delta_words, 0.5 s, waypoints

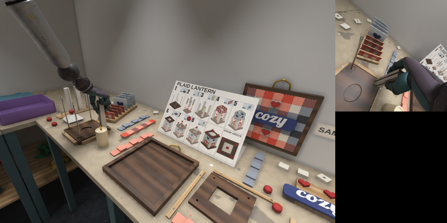R -322 337 730, 3 100 -1, 61 -1 79, 18, tips 15 29 124, 23 63 125, 6 62 126, -10 43 56, -22 41 51. Base. Camera 466, 2 41 91, 100 -4 0

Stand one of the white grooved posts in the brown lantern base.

R right 1 up 4 tipaway 0 open 12t500492500i500508500m500508500r500500501l500500500 B500500500
